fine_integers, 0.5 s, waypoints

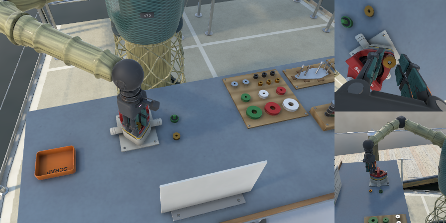R 756 -70 124, 0 1 -100, 78 -62 0, 37. Base. Camera 1305 -16 879, -62 6 -78, 10 100 0
75590,-6976,12351,-28259,-13585,-46,3740,0,0,0

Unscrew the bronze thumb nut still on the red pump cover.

75591,-6886,12342,-30026,-9174,-5,3712,-3,-1,-1
